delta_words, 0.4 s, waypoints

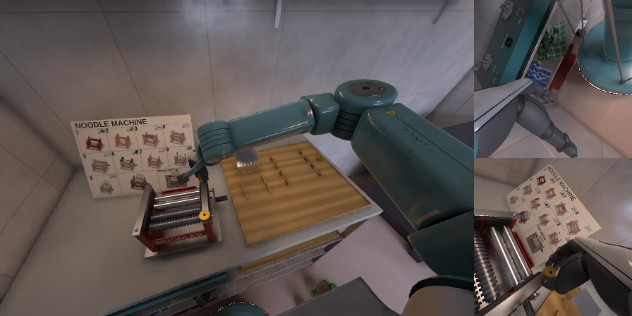R -111 388 324, 1 100 0, -58 0 81, 19, tips 16 30 124, 24 64 126, 6 65 125. L -307 749 -227, -14 89 -44, 6 -44 -90, 96, tips 15 12 123, 21 -106 124, 4 -106 125. Base. Head -17 43. Camera 1359, 0 69 73, 100 0 0

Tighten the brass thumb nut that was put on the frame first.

R left 2 cw 13 close 17t503529488i498482494m499486494 L right 0 tipaway 1t500500500 B500500500
